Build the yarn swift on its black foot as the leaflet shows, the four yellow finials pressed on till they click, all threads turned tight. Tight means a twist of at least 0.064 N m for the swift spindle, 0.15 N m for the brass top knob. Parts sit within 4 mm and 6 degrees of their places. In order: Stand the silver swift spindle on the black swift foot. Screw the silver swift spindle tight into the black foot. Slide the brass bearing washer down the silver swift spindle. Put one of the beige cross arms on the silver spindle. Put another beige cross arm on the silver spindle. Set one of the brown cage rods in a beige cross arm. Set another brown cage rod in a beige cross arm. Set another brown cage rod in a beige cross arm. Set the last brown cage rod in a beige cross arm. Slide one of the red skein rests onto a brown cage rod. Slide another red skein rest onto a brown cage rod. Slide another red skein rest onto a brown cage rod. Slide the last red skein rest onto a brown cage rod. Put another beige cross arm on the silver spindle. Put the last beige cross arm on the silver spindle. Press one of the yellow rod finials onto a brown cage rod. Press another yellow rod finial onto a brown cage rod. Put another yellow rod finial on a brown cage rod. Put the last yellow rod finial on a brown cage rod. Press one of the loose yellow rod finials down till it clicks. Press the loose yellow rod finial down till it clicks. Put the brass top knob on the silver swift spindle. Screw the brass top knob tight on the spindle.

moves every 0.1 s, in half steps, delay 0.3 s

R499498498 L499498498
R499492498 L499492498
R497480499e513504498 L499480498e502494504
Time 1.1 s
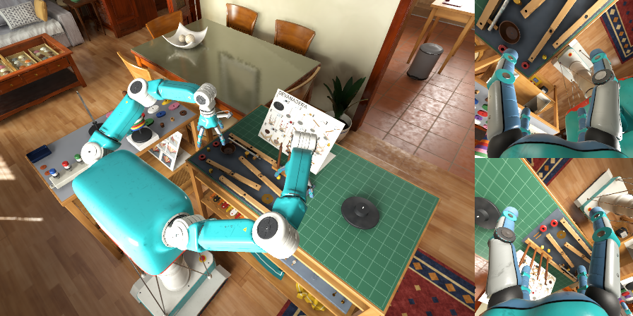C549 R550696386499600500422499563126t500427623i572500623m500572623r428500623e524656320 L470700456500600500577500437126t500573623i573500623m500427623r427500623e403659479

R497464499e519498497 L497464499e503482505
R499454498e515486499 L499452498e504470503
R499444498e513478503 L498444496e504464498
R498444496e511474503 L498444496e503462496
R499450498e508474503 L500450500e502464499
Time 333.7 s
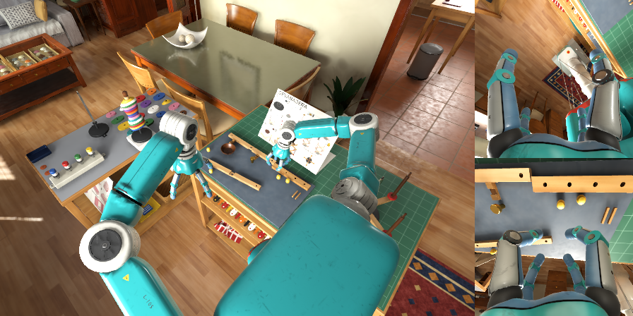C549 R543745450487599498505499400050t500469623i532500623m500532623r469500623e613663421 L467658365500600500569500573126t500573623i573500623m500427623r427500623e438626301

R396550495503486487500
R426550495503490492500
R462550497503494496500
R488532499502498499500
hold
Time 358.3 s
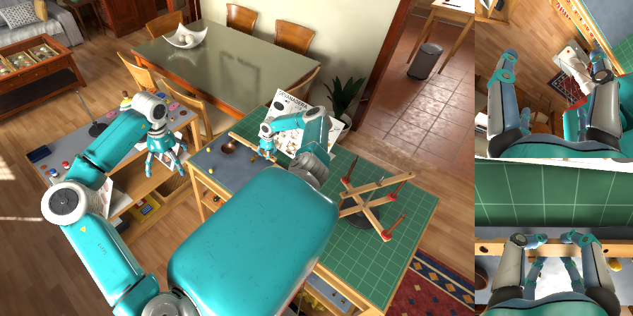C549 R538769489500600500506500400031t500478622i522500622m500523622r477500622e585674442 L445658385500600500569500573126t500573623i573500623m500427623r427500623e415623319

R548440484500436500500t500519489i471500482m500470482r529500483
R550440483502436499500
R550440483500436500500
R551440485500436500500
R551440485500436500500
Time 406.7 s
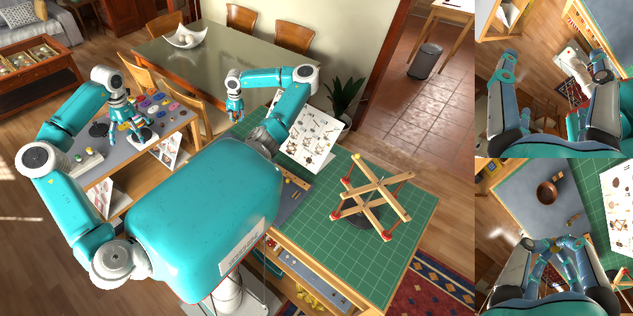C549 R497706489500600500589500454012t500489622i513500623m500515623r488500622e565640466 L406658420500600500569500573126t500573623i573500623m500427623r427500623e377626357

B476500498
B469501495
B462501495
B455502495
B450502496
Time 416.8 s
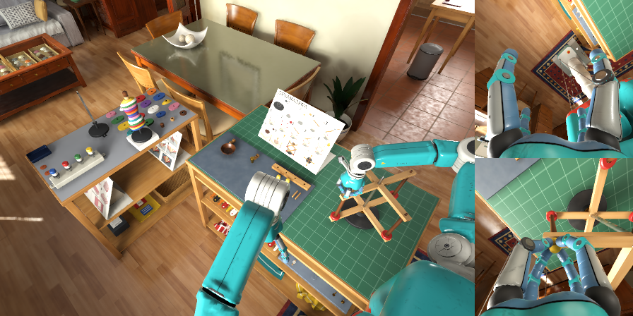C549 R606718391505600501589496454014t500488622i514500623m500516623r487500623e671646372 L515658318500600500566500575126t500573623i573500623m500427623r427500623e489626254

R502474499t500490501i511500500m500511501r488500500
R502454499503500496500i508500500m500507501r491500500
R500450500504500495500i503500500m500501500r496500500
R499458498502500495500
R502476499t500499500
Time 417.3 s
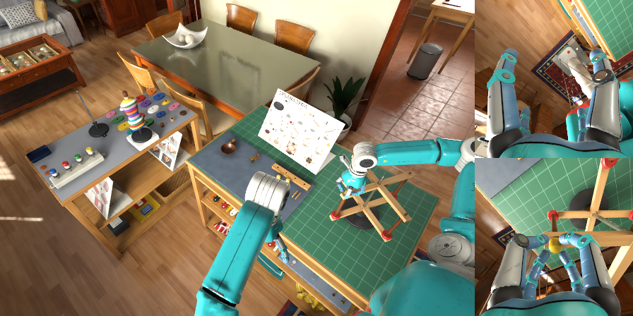C549 R606714391504600500589497454034t500478623i523500623m500525623r477500623e672643370 L515658318500600500566500575126t500573623i573500623m500427623r427500623e489626254

Rm500499500
R502500499
hold
B501500500
B507500500
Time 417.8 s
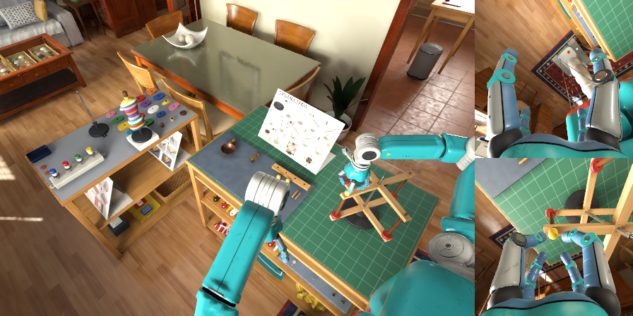C549 R606706391507600501589495454036t500476623i525500623m500525623r475500623e672642370 L515658318500600500566500575126t500573623i573500623m500427623r427500623e489626254

B520500499
B533500498
R492506506 B544500497
B553500495
B557499494
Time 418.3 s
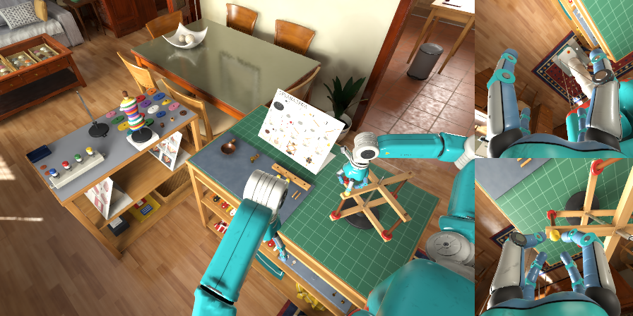C549 R604706393506600502589495454036t500475623i525500623m500525623r475500623e668642373 L513657320499600501566500575126t500573623i573500623m500427623r427500623e485626256

B560499493
B558499495
B552499496
B542499497
B531498499
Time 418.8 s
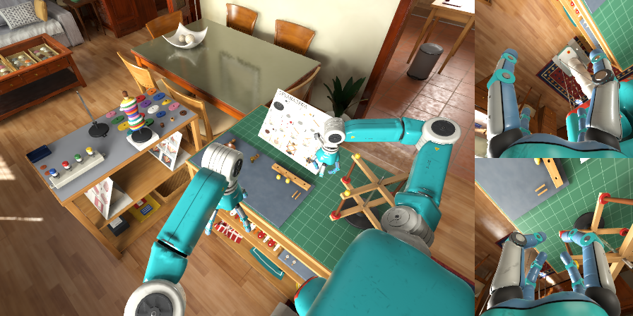C549 R583706413507600501588495454036t500475623i525500623m500525623r475500623e648642391 L491658340500600500567500574126t500573623i573500623m500427623r427500623e464626276

B516498501
hold
hold
hold
hold
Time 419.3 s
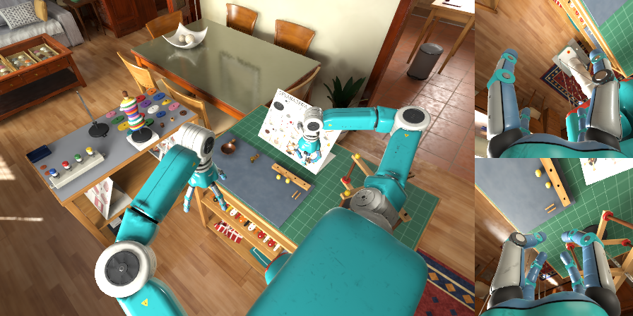C549 R570707426507600501588494452036t500475623i525500623m500525623r475500623e635642402 L477658355500600500568500573126t500573623i573500623m500427623r427500623e450626290

hold
hold
hold
hold
hold
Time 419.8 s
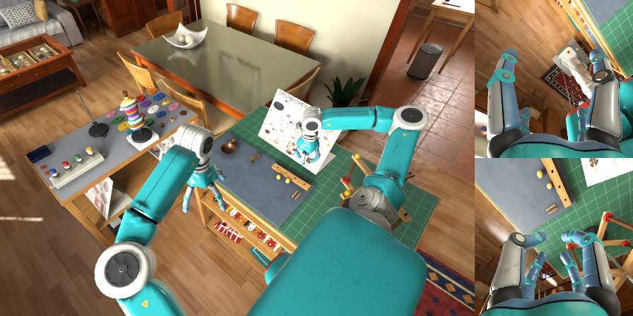C549 R569706426507600501588495453036t500475623i525500623m500525623r475500623e634642403 L477658354500600500568500574126t500573623i573500623m500427623r427500623e449626290

R499506503500502500500t500501500 B500500500
R496520509500510500500t500503499i497500499m500497499r503500499
R489540519501522502500t500510496i487500495m500487495r513500495
R482560532502532504500t500502499i498500499m500497499r502500499
R477574539502540504500t500508497i490500496m500489496r511500496
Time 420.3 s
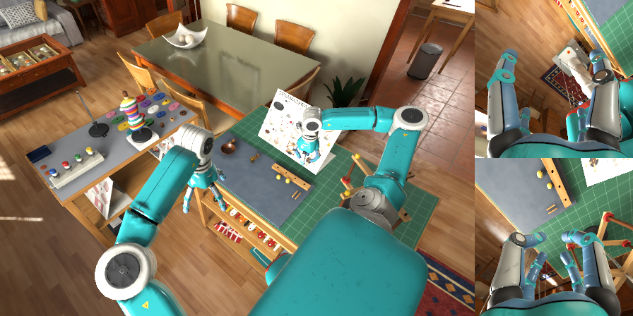C549 R569707426507600501588495452036t500476623i525500623m500525623r475500623e634642403 L477658354500600500568500574126t500573623i573500623m500427623r427500623e449626290

R474584545500548504500t500496502i504500503m500504503r496500503
R471592549500552504500t500502500i497500500m500497500r503500500
R471596549502552504500t500495502i505500503m500506503r494500503
R469594550502552504500r496500502
R472592550502552504500
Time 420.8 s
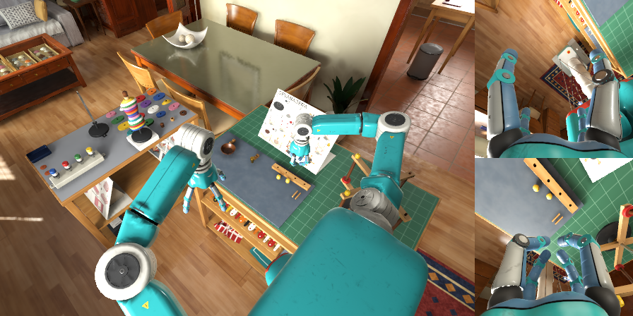C549 R564723435504600500568497427019t500483621i516500620m500515620r484500620e627654409 L477658354500600501568500574126t500573623i573500623m500427623r427500623e449626290

R472592550502552504500
R474588545504548503500
R478580536504540503500m500501500
R485566523504526503500
R494550510501512502500
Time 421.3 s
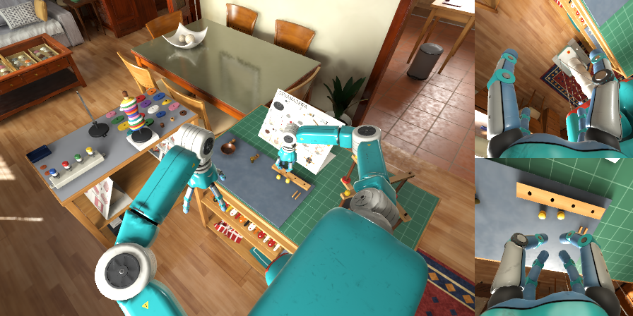C549 R555749449501600499525498403029t500479623i521500623m500521623r479500623e614673414 L477658354500600501568500574126t500573623i573500623m500427623r427500623e449626290

R499528503
hold
hold
hold
hold
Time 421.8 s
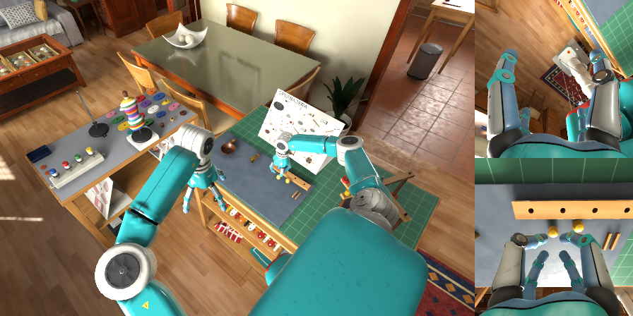C549 R552764454500600499503499400030t500478623i521500623m500522623r478500623e604683414 L477658354500600500568500574126t500573623i573500623m500427623r427500623e449626290

R503514501
R504526500
R504532500
R504530503
R503526501
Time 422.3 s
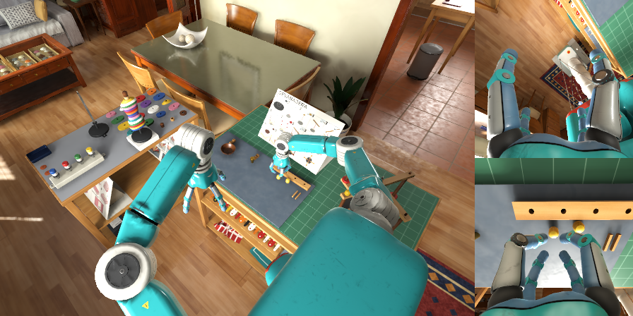C549 R552766455500600500504500400030t500478623i521500623m500522623r478500623e604685413 L477658354500600500568500574126t500573623i573500623m500427623r427500623e449626290

R502522499
R501518497
R501514497
R502510499
R500508500
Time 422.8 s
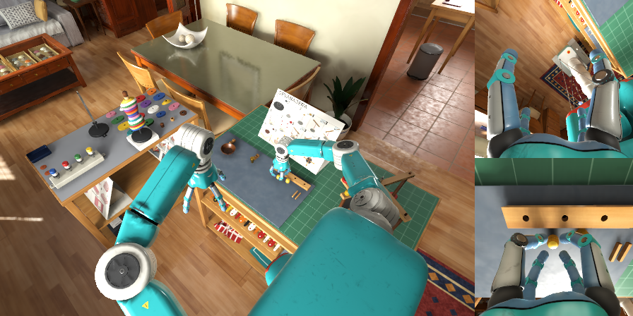C549 R552772455500600500504500400030t500478623i521500623m500522623r478500623e602688412 L477658354500600500568500574126t500573623i573500623m500427623r427500623e449626290

R500504500
hold
hold
hold
Rt500503500i496500500m500496500r504500500
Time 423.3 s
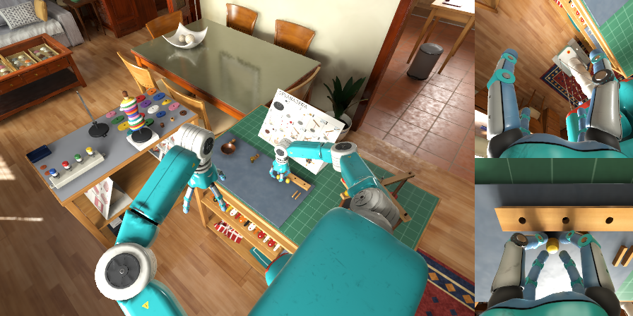C549 R552775455500600500504500400030t500478623i521500623m500522623r478500623e601690412 L477658354500600500568500574126t500573623i573500623m500427623r427500623e449626290

Rt500504500m500495500r505500500
Ri495500500m500495500r506500500
Rt500504501i495500500m500495500r506500500
Rt500504501i495500500m500495500r506500500
Rt500505500i495500500m500495500r506500500
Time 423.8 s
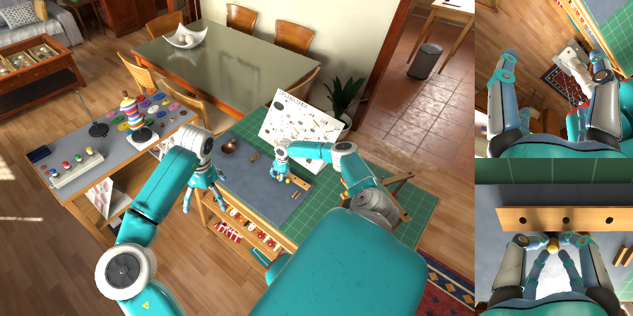C549 R552775455500600500504500400023t500482623i518500623m500518623r483500623e601689412 L477658354500600500568500574126t500573623i573500623m500427623r427500623e449626290

Rt500506500i500500499m500494500r501500500
Rt500508496i488500494m500488494r513500493
Rt500516490i476500485m500477485r525500484
Rt500522484i469500477m500469475r532500475
R502498499i471500479m500471477r531500477
R502478499t500520486r530500477
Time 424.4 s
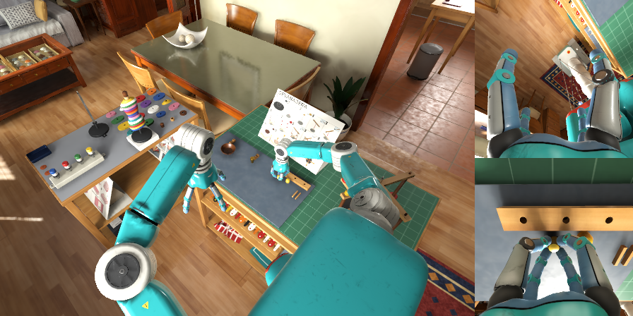C549 R552775455500600500504500400015t500486624i515500623m500514624r486500624e601689412 L477658354500600500568500574126t500573623i573500623m500427623r427500623e449626290

R504452498t500520487
R517440498502504499500
R538440499502508499500
R566436497500512500500
R586432496498514501500
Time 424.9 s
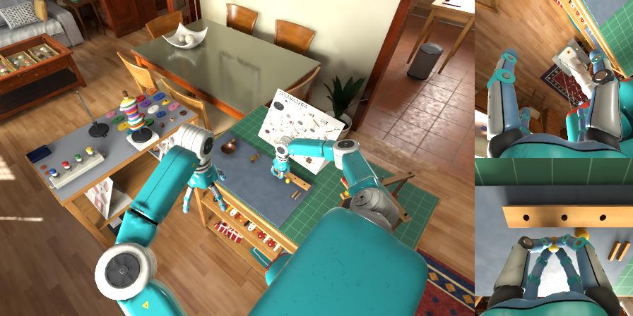C549 R553769455500600500504500400012t500487622i513500622m500512623r488500623e603686413 L477658354500600500568500574126t500573623i573500623m500427623r427500623e449626290

R594430494498516501500
R596430494500518500500
R597430495500518500500
R597430497498518501500
R598430494498518501500
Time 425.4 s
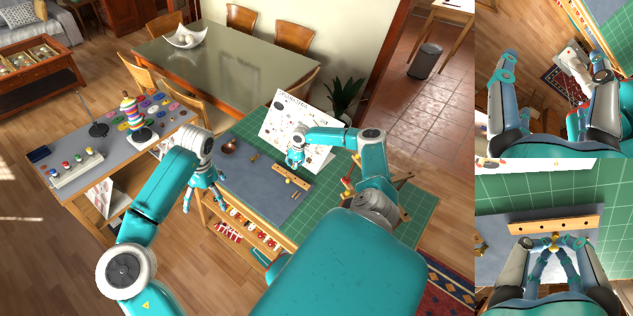C549 R573749454500600501490501400012t500487622i513500622m500512623r488500623e626666410 L477658354500600500568500574126t500573623i573500623m500427623r427500623e449626290

R599428496500518500500
R598428494500518500500
R597430495500518500500
R597430495498518501500
R595432496498516501500
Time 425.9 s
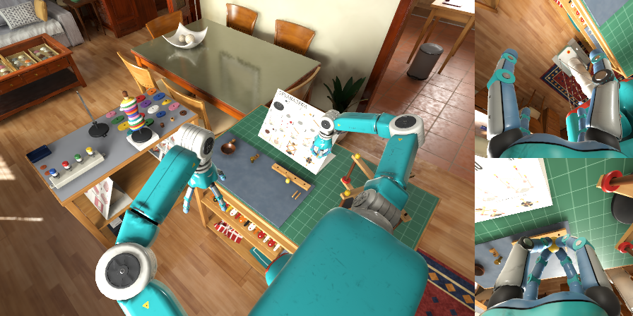C549 R597731454500600501475501403012t500487622i513500622m500512623r488500623e638648402 L477658354500600500568500574126t500573623i573500623m500427623r427500623e449626290

R584440497499514498500
R570450496499512498500
R550464497500510500500e507478478
R535476498500506500500
R520490499
